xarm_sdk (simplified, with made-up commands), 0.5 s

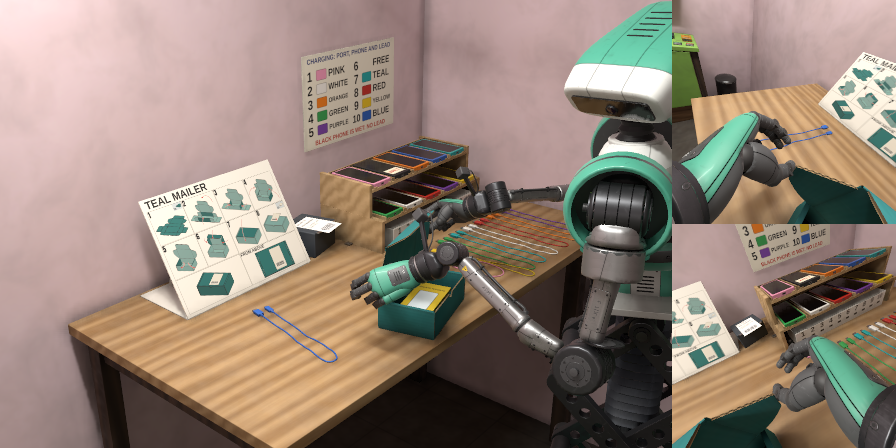R 520 -180 136, 66 40 -64, 51 -86 -1, 25, tips 15 30 123, 24 69 126, 6 70 125, -10 40 66, -21 39 59. L 532 179 135, 62 -44 -65, -58 -82 0, 26, tips 14 -29 124, 24 -70 125, 6 -70 125, -10 -40 66, -21 -39 60. Base. Camera -33 1623 921, 37 -85 -38, -92 -39 -2
right.set_servo_cartesian([519.7, -179.9, 136.1, -178.8, -50.6, 29.5])
right.set_gripper_position(218)
right.move_thumb(14.7, 30.1, 123.2)
right.move_index(24.1, 69.4, 125.6)
right.move_middle(6.0, 70.1, 125.3)
right.move_ring(-9.7, 40.2, 65.9)
right.move_little(-21.3, 38.6, 59.3)
left.set_servo_cartesian([531.7, 179.3, 135.3, -179.7, -49.4, -35.6])
left.set_gripper_position(226)
left.move_thumb(14.1, -29.3, 124.1)
left.move_index(23.6, -69.5, 125.1)
left.move_middle(6.0, -70.2, 124.9)
left.move_ring(-9.7, -39.8, 66.1)
left.move_little(-20.8, -39.1, 59.7)
base.move(0.0, 0.0, 0.0)

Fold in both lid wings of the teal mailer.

right.set_servo_cartesian([494.8, -147.7, 134.1, -178.8, -50.5, 29.6])
right.set_gripper_position(322)
right.move_thumb(15.5, 18.4, 124.7)
right.move_middle(6.0, 70.2, 125.3)
right.move_ring(-9.7, 40.1, 65.8)
right.move_little(-20.7, 38.8, 58.9)
left.set_servo_cartesian([505.3, 148.7, 132.9, -180.0, -49.4, -35.5])
left.set_gripper_position(323)
left.move_thumb(15.9, -18.0, 124.5)
left.move_index(23.6, -69.4, 125.1)
left.move_middle(5.9, -70.4, 124.9)
left.move_ring(-9.9, -40.2, 66.8)
left.move_little(-20.5, -39.1, 59.8)
base.move(0.0, 0.1, 0.0)
